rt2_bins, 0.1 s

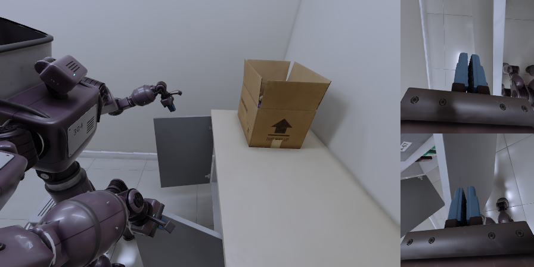R 529 -258 902, 44 20 -87, -23 -92 -32, 4. L 453 592 900, 39 5 -92, -11 -99 -10, 4. Camera 633 -596 1494, 2 83 -55, 100 1 4

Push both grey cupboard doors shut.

0 128 128 127 128 128 128 236 128 129 127 128 128 128 236
